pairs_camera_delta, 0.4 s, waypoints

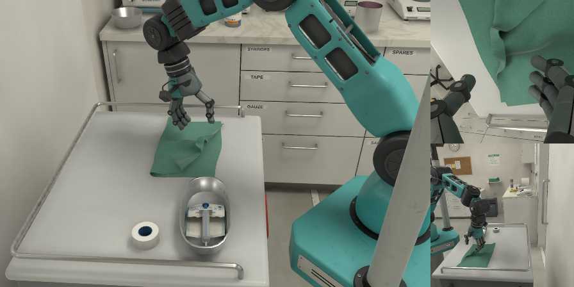R -45 -58 1048, 29 85 44, -88 6 47, 59, tips 0 -38 122, 19 37 123, 0 36 123, -19 36 123. Camera 1533, 0 -82 -57

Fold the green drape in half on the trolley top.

position x=+11 y=+33 z=+6 rotation rx=+0.0 ry=-1.8 rz=-1.3 grip=+1 thumb thumb_x=+0 thumb_y=+0 thumb_z=+0 index index_x=+0 index_y=+0 index_z=+0 middle middle_x=+0 middle_y=+1 middle_z=+0 ring ring_x=+0 ring_y=+1 ring_z=+0
